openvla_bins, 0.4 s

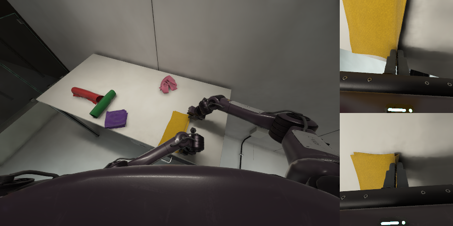R 148 27 848, -27 28 92, 90 42 14, 2. L 59 223 726, -32 39 86, 88 46 11, 2. Base. Head 0 58. Camera 1642, 0 -53 -85

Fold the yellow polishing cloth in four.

131 129 126 129 129 130 70 131 129 127 130 128 128 70 128 128 128 128 128
